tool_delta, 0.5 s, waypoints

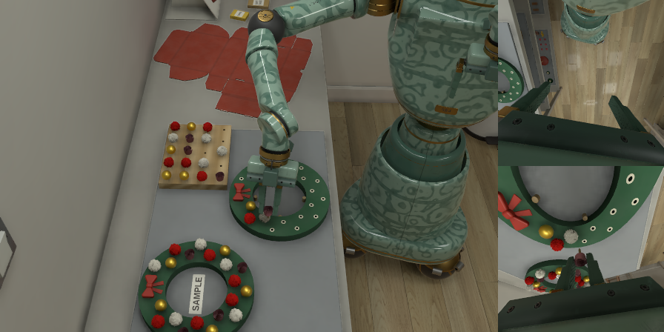R 48 1006 783, -8 91 -41, 98 -1 -20, 21. L 521 793 936, 0 100 0, 96 0 -28, 110. Base. Camera 1105, 0 74 67, 100 0 0

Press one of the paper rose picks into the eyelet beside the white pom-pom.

R497511521498500495495 L500500500 B500500500
